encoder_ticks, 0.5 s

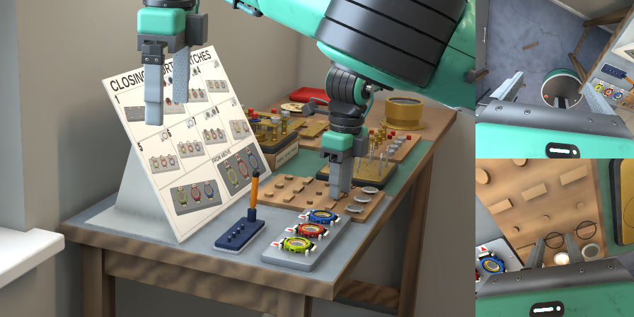R joints 104 70 -120 129 -98 74 -99, 429 -327 29, 1 0 -100, -38 -92 0, 38. L joints 117 37 -100 86 -69 98 -132, 629 216 309, 0 0 -100, 0 -100 0, 110. Torso joints 577. Base. Camera 373 1141 545, 17 -94 -30, -98 -19 4
3227,2841,686,3512,938,2887,925,38,3378,2472,905,3025,1259,3158,547,110,577,0,0,2048

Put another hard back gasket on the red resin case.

3225,2839,685,3510,936,2885,925,32,3378,2471,905,3024,1259,3159,547,110,577,0,0,2048
